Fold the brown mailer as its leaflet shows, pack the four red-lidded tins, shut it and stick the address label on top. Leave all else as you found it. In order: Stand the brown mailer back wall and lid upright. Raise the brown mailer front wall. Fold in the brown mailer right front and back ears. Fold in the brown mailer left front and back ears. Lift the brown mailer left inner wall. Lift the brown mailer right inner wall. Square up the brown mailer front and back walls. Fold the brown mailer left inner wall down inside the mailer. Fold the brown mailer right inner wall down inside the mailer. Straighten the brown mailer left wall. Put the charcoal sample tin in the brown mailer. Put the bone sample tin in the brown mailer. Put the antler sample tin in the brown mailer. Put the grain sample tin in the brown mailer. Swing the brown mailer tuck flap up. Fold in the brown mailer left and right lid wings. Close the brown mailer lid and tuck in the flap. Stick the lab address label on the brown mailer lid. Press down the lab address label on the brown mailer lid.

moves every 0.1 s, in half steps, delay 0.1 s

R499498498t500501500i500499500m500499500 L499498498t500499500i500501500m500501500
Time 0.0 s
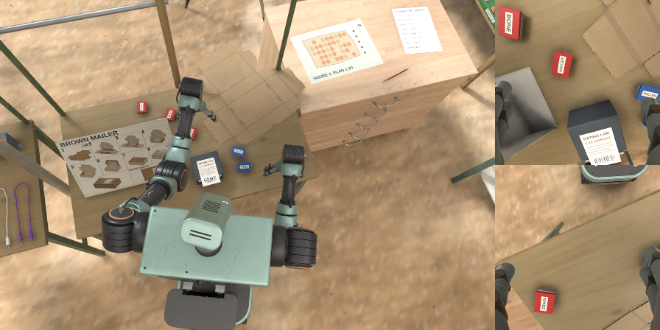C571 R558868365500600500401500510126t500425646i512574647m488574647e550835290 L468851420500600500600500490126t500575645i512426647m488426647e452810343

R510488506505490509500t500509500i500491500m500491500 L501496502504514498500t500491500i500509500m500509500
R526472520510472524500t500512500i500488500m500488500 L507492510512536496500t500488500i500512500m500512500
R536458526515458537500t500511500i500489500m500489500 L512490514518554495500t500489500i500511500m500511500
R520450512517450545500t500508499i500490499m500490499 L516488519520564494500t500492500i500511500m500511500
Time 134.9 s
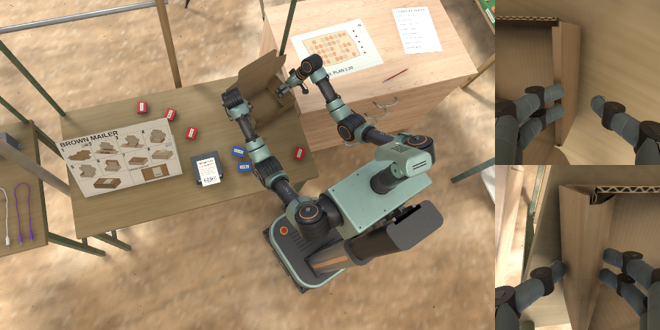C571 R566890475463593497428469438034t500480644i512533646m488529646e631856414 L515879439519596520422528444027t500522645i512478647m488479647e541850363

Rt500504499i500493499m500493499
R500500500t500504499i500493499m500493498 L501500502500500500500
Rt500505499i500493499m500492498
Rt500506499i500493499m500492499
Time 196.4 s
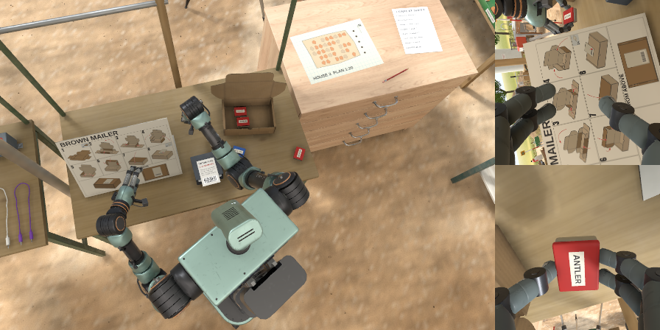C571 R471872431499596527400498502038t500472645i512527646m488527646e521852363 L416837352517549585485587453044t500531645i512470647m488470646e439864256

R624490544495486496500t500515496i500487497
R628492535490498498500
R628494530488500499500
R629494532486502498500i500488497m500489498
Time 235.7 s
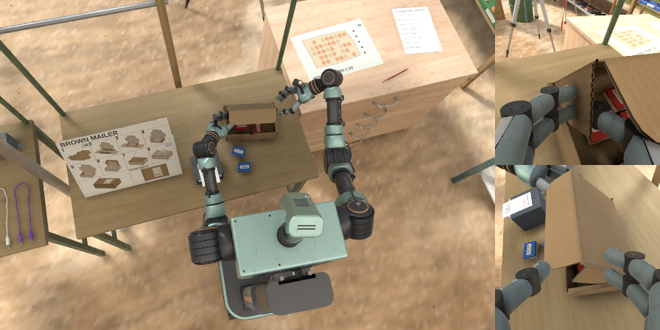C571 R552846434429567479492522597055t500464645i512535646m488536646e600830370 L498867429535545582593486467000t500508645i512492646m488492646e492863306

R418508493
R434520494
R455526496
R474528498
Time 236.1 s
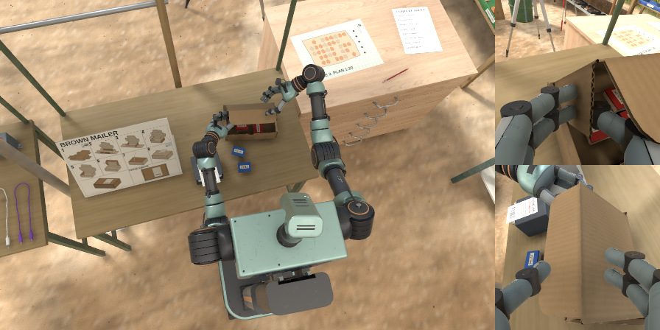C571 R539848433430567476489523597055t500464645i512535646m488536646e592828371 L498867429536545582593486467000t500508645i512492646m488492646e492863306

R486526498
R492526497
R494522497
Lt500475484i500519491m500516492
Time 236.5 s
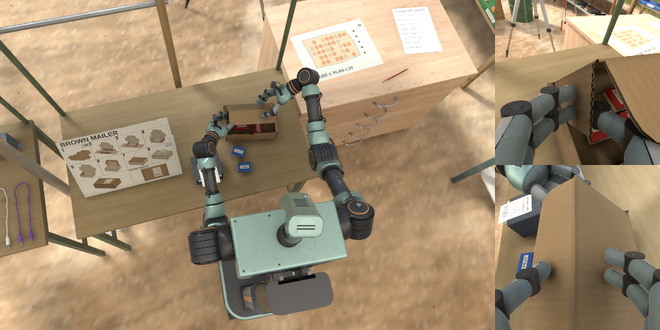C571 R536854433430567476489523597055t500463645i512535646m488536646e590830370 L498867429536545582593486467000t500508645i512492646m488492646e492863306

hold
hold
R502502495502502499500t500501500 Lt500480488i500516493m500513493
R503502492502504499500 Lt500492496i500506498m500505498
R505504488504506500500 Lt500501500i500499500m500499500
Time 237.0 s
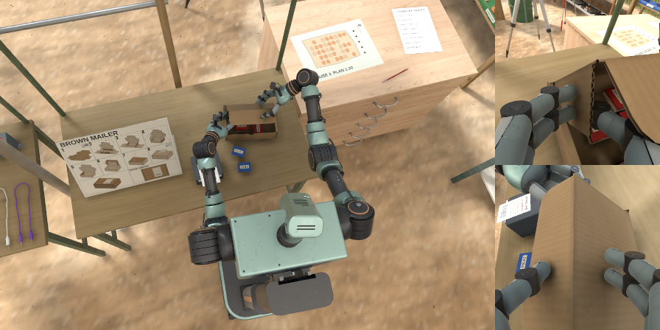C571 R536854433430567477490523597055t500463645i512535646m488536646e590830369 L498867429536545582593486467000t500508645i512492646m488492646e492863306

R504504487504506500500 L499504498t500502500i500498500m500498500
L494496485t500502500i500496500m500497500
L488484472t500503499i500496500m500496500
R503500496 L482476462t500511499i500488500m500488500
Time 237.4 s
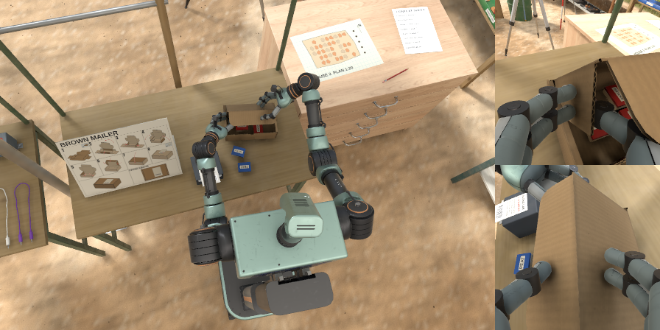C571 R536855431429568481493521598055t500464645i512535646m488536646e591835366 L498867428536546581593486467004t500512645i512490646m488491646e491863305

R502500495 L479472459t500513500m500489501
R502508490509500500500 L466472457t500511500
R502516486516500501500t500504500 L450472456t500507500
R502520483522500500500i500498500m500498500 L430476455t500502499m500498500
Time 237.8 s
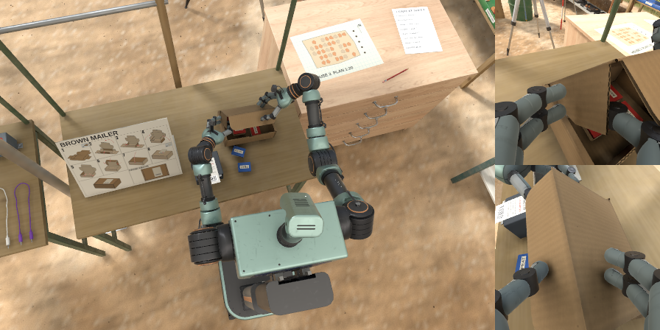C571 R536855431429568482493519598057t500461645i512535646m488536646e591836366 L494863420536546581593486467030t500527646i512480646m488480646e487865300

R504520482522500500500t500507499i500496499m500494499 L423480461t500497499
R504522482523502501500 L443486473t500494499
R505524484523500501500i500497500 Lt500491498
R506522486523500501500t500505500i500496500m500497500 L496496497t500491498
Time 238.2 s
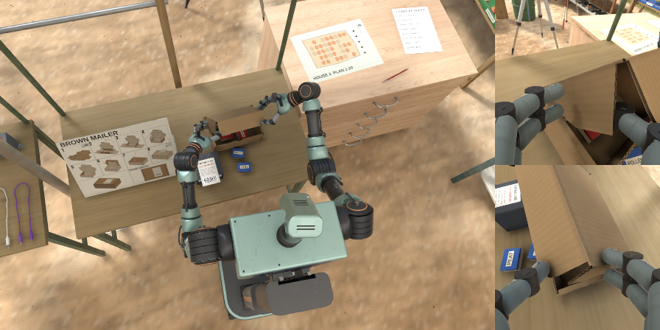C571 R536858428428569492493505600053t500463645i512533646m488533646e591844359 L481860413536546581593486467036t500531646i512478646m488478646e468865293

R509524486521500501500 Lt500490498
R504520491513500500500t500506499i500494499m500498500 Lt500490498
Rt500504500 Lt500489498
Rt500502500i500494499m500500501 Lt500489498
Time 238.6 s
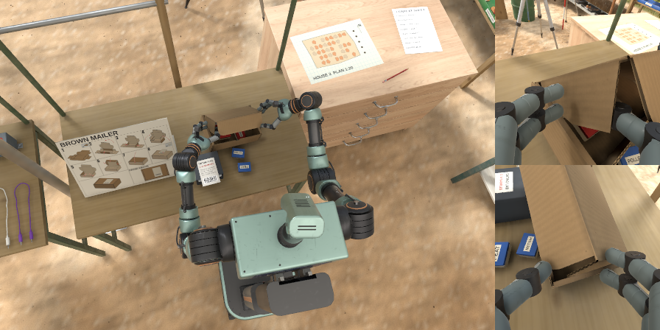C571 R537860426427568501493491599051t500465645i512537647m488530646e592849352 L481860413536546581593486466033t500528646i512478646m488478646e467865293

Rt500501501i500494500m500501501 Lt500489498
R501510497501502497500t500500501i500495500m500502501 L496500500t500489497
R495508496501504497500 L490506503500496500500t500489497
R487506493499506498500t500501500i500495500 L485514506501492502500t500489497
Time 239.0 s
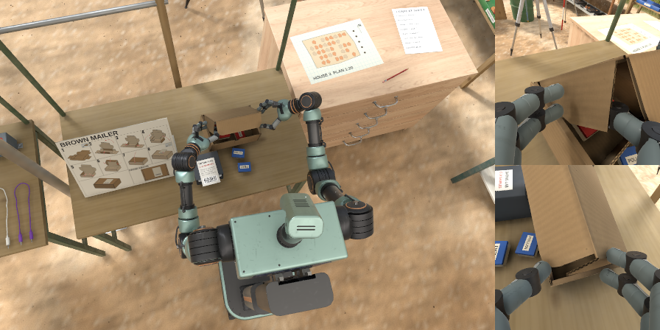C571 R537861426427569502493490599053t500464645i512537647m488531647e592849352 L481860413537546581593486465031t500526646i512478646m488478646e466864293

R482496491500506500500t500499500i500501500m500504500 L484518504501492502500t500499500
R483496489500506500500 L488520502501492502500t500505501i500501500
R484496490 L488522502503492501500t500507502
R485496492500504500500 L490522503503492501500
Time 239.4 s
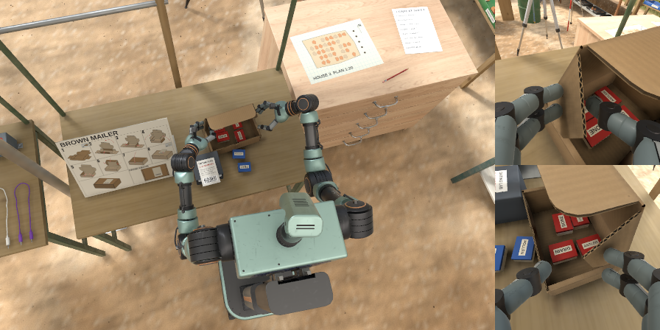C571 R534862425428569505497491600054t500464646i512536647m488534647e589851349 L477864414532545583595487471025t500519644i512478646m488477647e467865291

R483496493500504500500 L490522503503494501500
R482498491501504502500 L492522502502494499500
R483498493501504502500 L494524501502494499500m500502500
R485500492500504500500i500498500 L496522500503494501500
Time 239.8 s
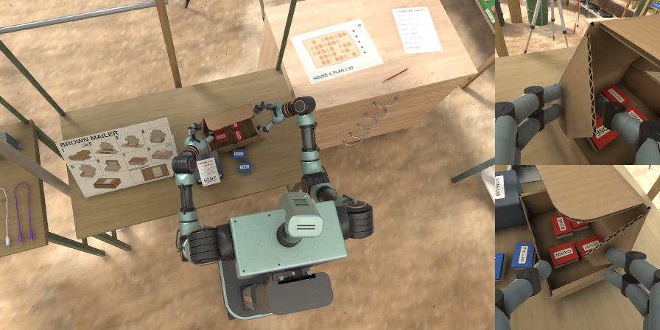C571 R531861424428569507500490600055t500464646i512537647m488535647e586852348 L475868415529544585596488474029t500523645i512478646m488477647e467865289

R488498495 L497512499
hold
Ri500497500
Lm500502500
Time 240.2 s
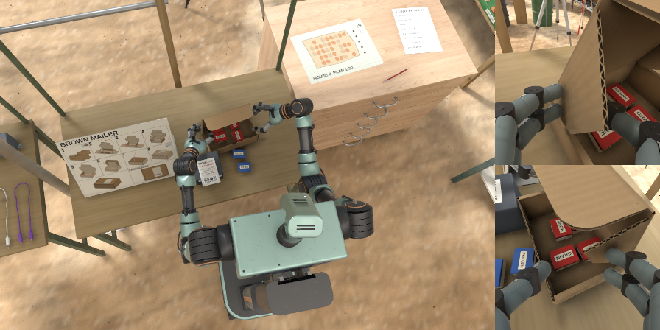C571 R529861423428569508502491600055t500464646i512537647m488535647e584852346 L474871415526543586597489477029t500523646i512478646m488477647e469865288

L502500499
R500498500500500500500i500497500 L503498505m500503500
R500498504500502500500i500497500 L506498512500502500500
R500498509500504500500 L507498521500504500500
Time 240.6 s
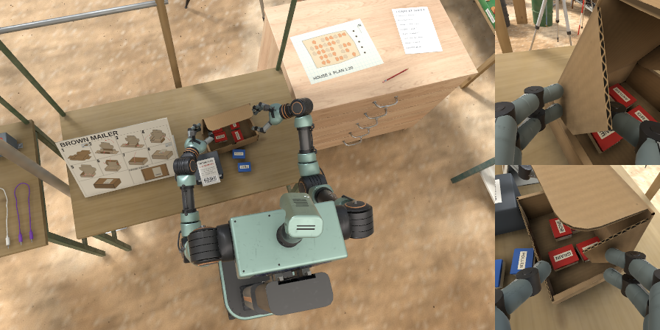C571 R529862424428569508503491600055t500464646i512536647m488535647e584852346 L474871416526543586597489477028t500523646i512478646m488478647e469866289

R502498512500506500500i500497500 L507498530500508500500
R507498514500510500500 L510498537502510499500
R514498518500512500500 L515498542502512499500
R525500518500512500500i500499500 L524498546499514498500m500501499
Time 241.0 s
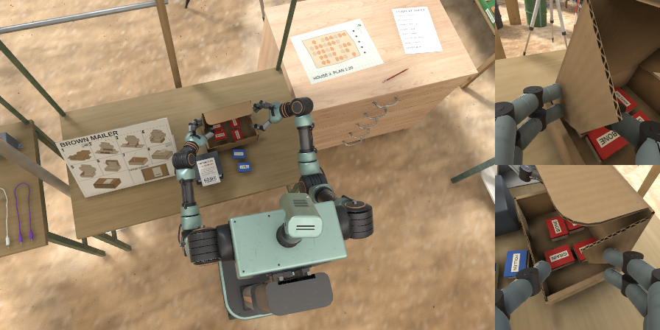C571 R529861426429569512508491599054t500464646i512534647m488535647e585852347 L475871422531542585595489471028t500523646i512477646m488479647e470865295

R534500518500514500500 L534498548499514498500
R541498517501514502500 L545498548500516500500i500502500m500500499
R546498514501514502500i500501500 L550498544500516500500
R548498514502514499500 L553498542500516500500i500503500
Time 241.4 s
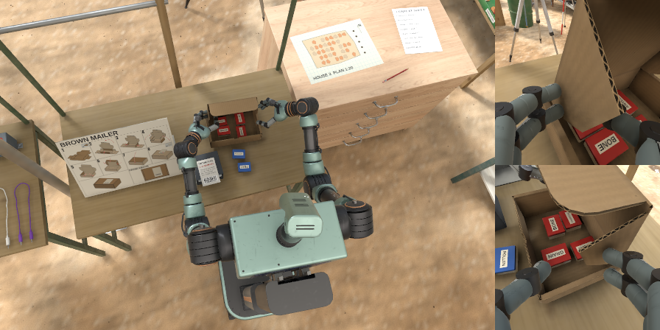C571 R538861431430569520519491598054t500464646i512534647m488535647e591853347 L483871433540542581591488461029t500523646i512476647m488478646e474862309

R547498512502512499500 L552500539500514500500i500504500m500500501
R544498511500510500500 L552500534500512500500
R541498510500508500500 L547498530500510500500i500505500
R526498507500506500500 L533498519
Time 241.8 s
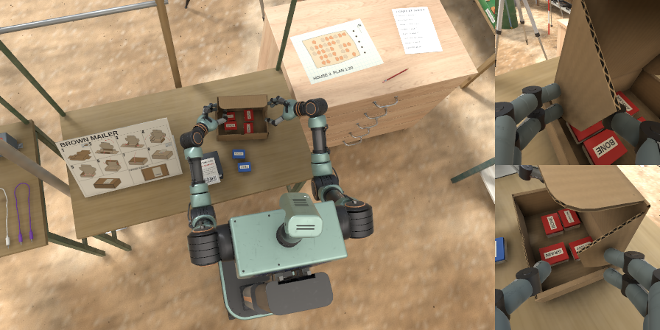C571 R547861434433569526527490596054t500464646i512535647m488535647e598854347 L493871440546542578588489454030t500523646i512475647m488478647e479859317

L517500507498504501500i500506499
Li500506499
Li500507499
hold
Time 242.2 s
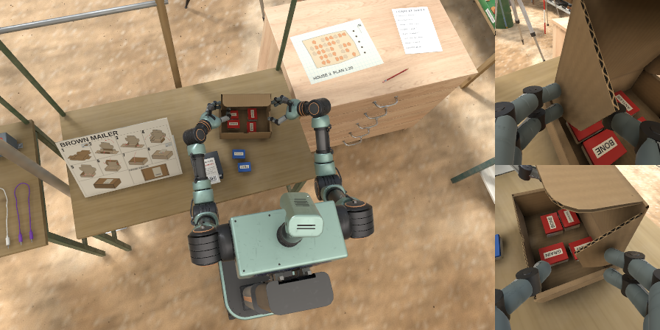C571 R548861434433569527529490595054t500464646i512535647m488535647e600854347 L494871441547543577587489453029t500523646i512476647m488478647e480858319

Li500507498
Rt500503500i500498500m500497500 L503498496t500502500i500505498m500499499
R498496501498514505500t500511500i500489500m500489500 L495492494496500502500m500498500
R499496503496534509500t500505499i500496499m500496499 L486486489493502504500m500498500
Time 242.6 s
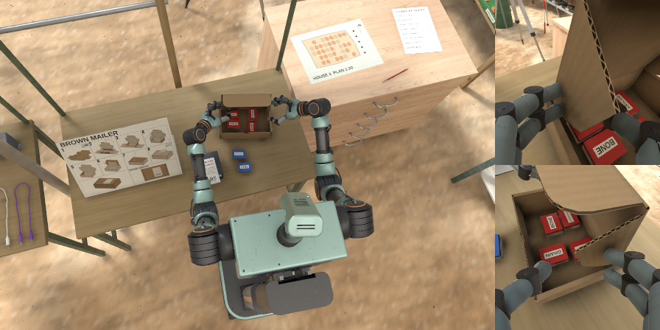C571 R548861435433569529532491594048t500467646i512533647m488532647e600854346 L494871441547544576587489453030t500524646i512477647m488477647e480858319

R499496503495546512500t500515496i500488498m500489498 L482476487490502507500
R497496504495550512500t500524492i500480495m500481495 L480472483488502511500i500503499
R498496505493550513500t500518495i500485497m500486497 L483470484486500512500i500501499
R499498507493550513500t500508499i500491499m500492499 L487470484484500513500i500498500
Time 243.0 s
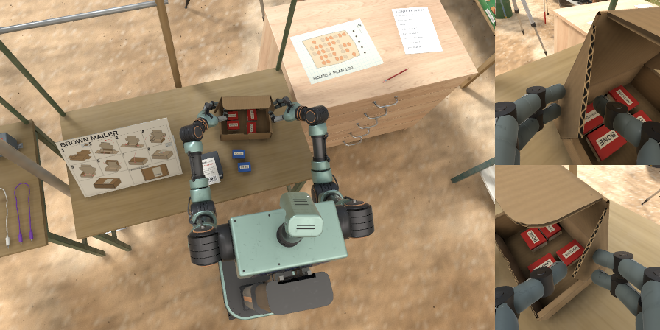C571 R549861436439565545558498581016t500486641i512519644m488518644e597858340 L491867439545552573587490453030t500525646i512480646m488476647e478857320

R500498509494548510500t500486505i500508503m500509503 L492470484483502511500i500496501
R499498507494546510500i500511504 L493470486485502510500
R500496504495532507500t500488504i500509503 L494480489490500507500
R502498499497516504500i500503501 L497488495496500505500
